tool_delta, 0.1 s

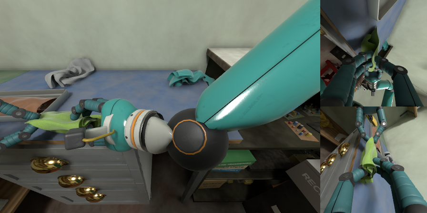R -166 179 171, -89 26 38, 0 -83 55, 1, tips 0 -12 147, 12 6 149, -12 7 148. L -271 176 160, 71 38 59, 0 -84 55, 0, tips 0 10 147, 12 -7 148, -12 -7 148. Base. Head 0 40. Camera 1054, 0 64 77, 100 0 0

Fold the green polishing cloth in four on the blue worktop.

R499474500496505492499t500518492i500485493m500487494 L501474501493500507500t500483492i500514494m500513494 B500500500
